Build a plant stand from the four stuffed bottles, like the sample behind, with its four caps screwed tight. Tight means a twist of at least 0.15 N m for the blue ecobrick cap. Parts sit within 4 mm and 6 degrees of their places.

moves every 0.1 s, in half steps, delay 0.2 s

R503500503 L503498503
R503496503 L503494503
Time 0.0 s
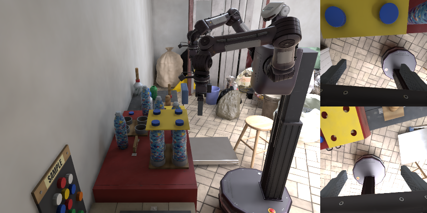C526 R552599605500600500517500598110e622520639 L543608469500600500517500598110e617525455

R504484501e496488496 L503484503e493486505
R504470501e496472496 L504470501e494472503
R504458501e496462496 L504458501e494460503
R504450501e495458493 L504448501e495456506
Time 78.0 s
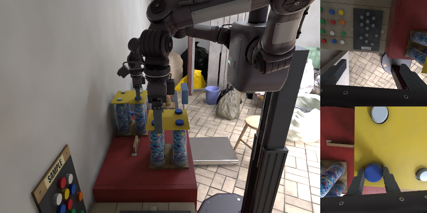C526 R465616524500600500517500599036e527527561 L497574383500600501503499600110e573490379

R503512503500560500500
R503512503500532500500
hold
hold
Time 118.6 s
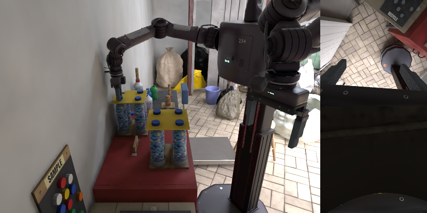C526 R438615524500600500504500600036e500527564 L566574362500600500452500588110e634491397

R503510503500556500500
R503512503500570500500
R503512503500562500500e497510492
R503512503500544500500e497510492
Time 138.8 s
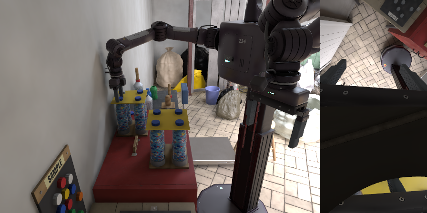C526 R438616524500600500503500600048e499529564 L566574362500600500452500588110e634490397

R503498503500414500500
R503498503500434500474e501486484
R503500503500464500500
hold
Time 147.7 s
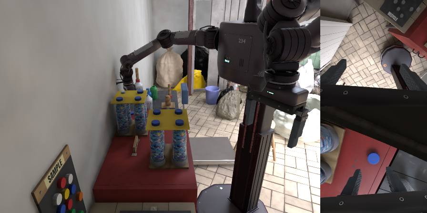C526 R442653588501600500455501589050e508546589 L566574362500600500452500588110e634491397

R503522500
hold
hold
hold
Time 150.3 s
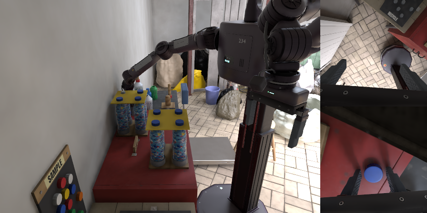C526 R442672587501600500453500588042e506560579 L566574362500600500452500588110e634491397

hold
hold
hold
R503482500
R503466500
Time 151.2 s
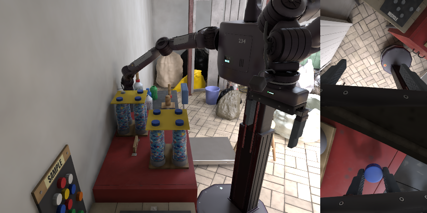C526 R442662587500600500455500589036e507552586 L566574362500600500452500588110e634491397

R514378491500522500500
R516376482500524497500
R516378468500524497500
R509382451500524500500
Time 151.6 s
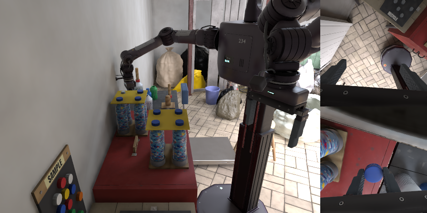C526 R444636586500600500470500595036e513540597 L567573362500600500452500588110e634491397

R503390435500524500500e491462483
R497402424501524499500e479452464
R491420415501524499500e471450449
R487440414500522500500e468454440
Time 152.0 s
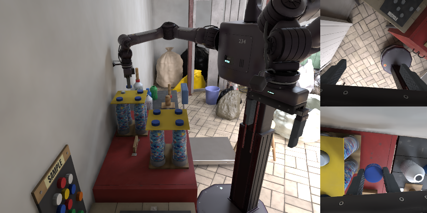C526 R444610570500600500490500600036e513531596 L566573362500600500452500588110e633491397

R487460423500518500500e471468440
R487476434500514500500e474480443
R490490452e480486451
R493498469497502500500
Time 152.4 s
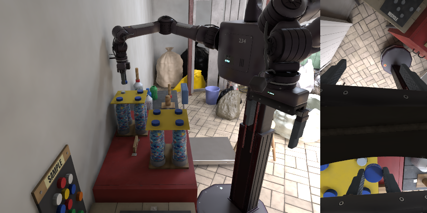C526 R440603555500600501502499600036e507524585 L566574362500600500452500588110e634491397

R498500485
hold
hold
hold
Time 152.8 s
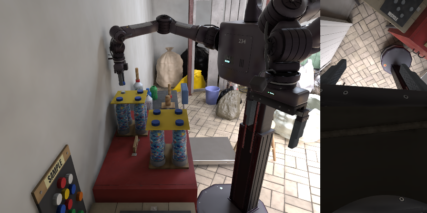C526 R439603551500600500503500600036e506523581 L566574362500600500452500588110e634491397

hold
hold
R501514501
R503528503
R503538503
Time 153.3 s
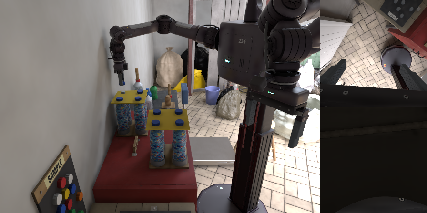C526 R439604551500600500503500600036e506523581 L566574362500600500452500588110e634491397

R503540503
R503536503
R504528501
R504520501
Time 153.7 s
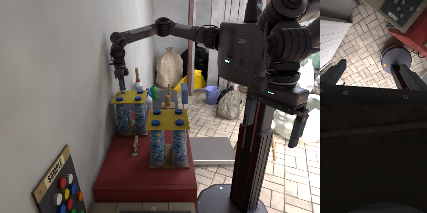C526 R439613551500600500503500600036e505527581 L566574362500600500452500588110e634491397

R503514500501504501500
R503510500501518501500
R504512501500534500500
R503512503500556500500e495508493
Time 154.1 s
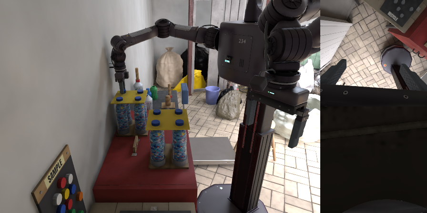C526 R439616551500600500509500600036e505529581 L567574362500600500452500588110e634491397

R501512501500570500500e495508493
R501512501500562500500
R503512503500544500500
R503512503500522500500
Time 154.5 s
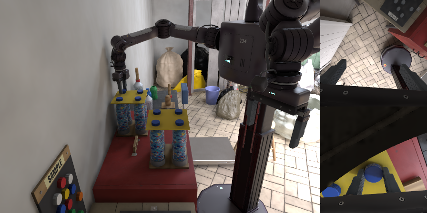C526 R439616551500600500551500586036e504530581 L567574362500600500452500588110e633491397

R503512503500508500500
hold
hold
R503506503
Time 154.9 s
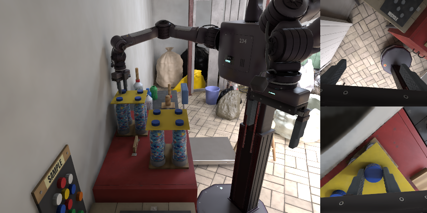C526 R439616551500600500559500581036e504530581 L567574362500600500452500588110e633491397

R503500503500500500511
hold
hold
R504498501
R504496501500494500500
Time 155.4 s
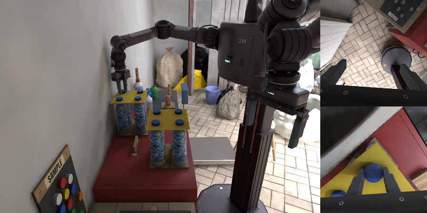C526 R439616551500600500559500581047e505530582 L566574362500600500452500588110e634491397

R504496501500470500500
R504498501500440500500
R503498500500416500500e495486485
R503498500500402500500
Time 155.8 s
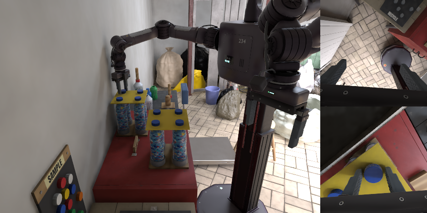C526 R439616551500600500539500592047e505530582 L567574362500600500452500588110e634491397

R503498500500396500500
R504498501500398500500
R503498500500414500500
R503498500500436500475e497490486
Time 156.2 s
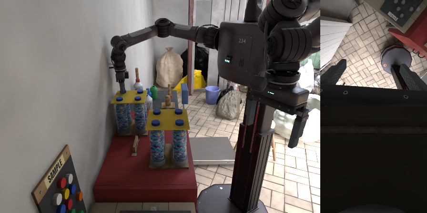C526 R439616551500600500474500596047e505527581 L566574362500600500452500588110e634490397

R503498503500464500500
hold
hold
hold
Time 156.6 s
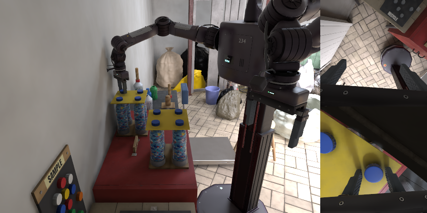C526 R439616551500600500438500578040e505525580 L566574362500600500452500588110e634490397

hold
R503500500
R503506500
R503514500500504500500
R504514501500518500500
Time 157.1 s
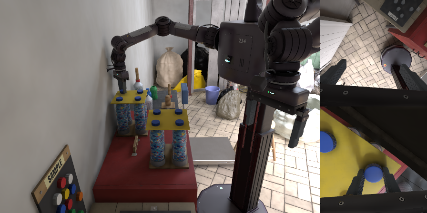C526 R439616551500600500438500579036e505525580 L567574362500600500452500588110e634490397

R503516503500536500500
R501516501500560500500
R503516503500578500500
R503516503500586500500e499514501
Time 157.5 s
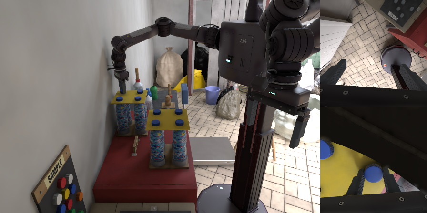C526 R439616551500600500462500592036e504527580 L567574362500600500452499588110e633490397

R503516503500588500500e497512497
R503516503500588500500e497512497
R503516503500584500500
R503516503500568500500
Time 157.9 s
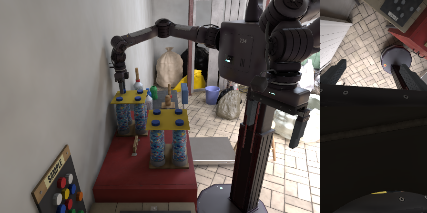C526 R439616551500600500525500597036e504529580 L567574362500600500452500588110e633491397

R503516503500546500500
R503516503500524500500
hold
hold
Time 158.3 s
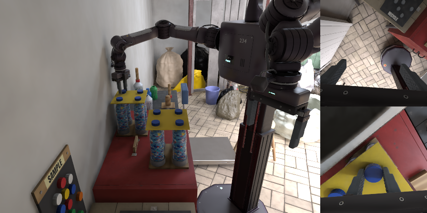C526 R439616551500600500559500581036e504530581 L567574362500600500452500588110e633491397

R503508503
R503502503500502500511
R503500503
hold
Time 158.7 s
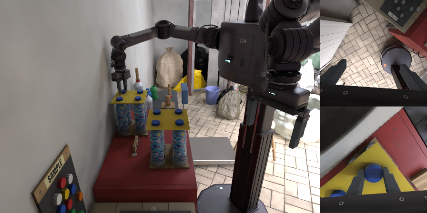C526 R439616551500600500559500581036e505530581 L567574362500600500452500588110e633491397

hold
R504498501
hold
R503498500500494500500
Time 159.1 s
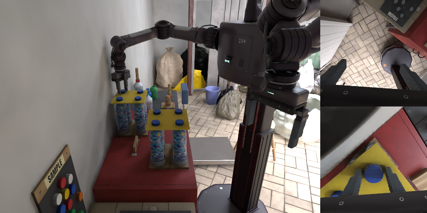C526 R439616551500600500559500580047e505530582 L566574362500600500452500588110e634490397

R503498500500468500500
R503500500500440500500
R504500501500418500500
R504498501500402500500e497484486
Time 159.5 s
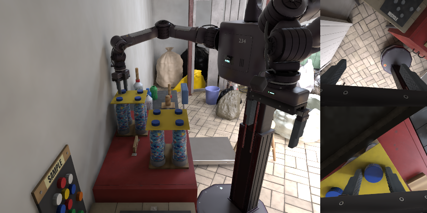C526 R439616551500600500531500595047e505530581 L566574362500600500452500588110e634490397

R501496501500396500500
R503496500500398500500
R504500501500414500500
R503498500500436500475
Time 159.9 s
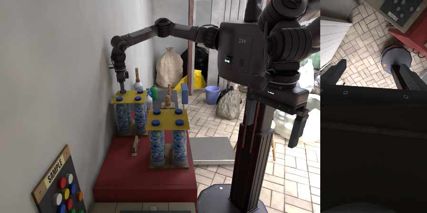C526 R439616551500600500457500590047e505527581 L566574362500600500452500588110e634491397

R503498500500464500500
hold
R504500501
hold
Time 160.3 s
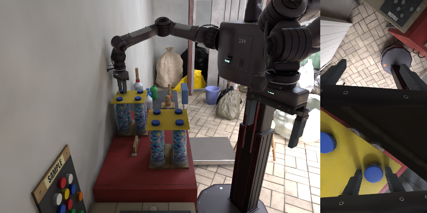C526 R439616551500600500438500578047e505526580 L566574362500600500452500588110e634491397

hold
hold
R503506503
R503512503500502500500
R504514501500518500500
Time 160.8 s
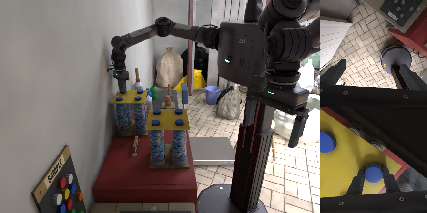C526 R439616551500600500438500579036e505526580 L567574362500600500452500588110e634490397

R504514501500538500500e494504489
R503516503500560500500
R503516503500578500500
R503516503500586500500
